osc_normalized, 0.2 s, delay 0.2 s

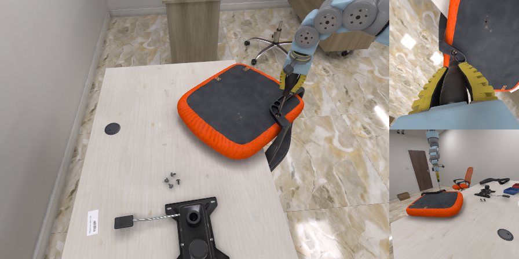R 793 -64 246, 0 0 -100, 100 -3 0, 17. Base. Camera 839 695 854, 26 -57 -78, -92 -39 -2

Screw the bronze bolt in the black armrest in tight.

[-0.006, -0.002, 0.013, 0.000, 0.000, 0.000, 0.91, 0.000, 0.000, 0.000]
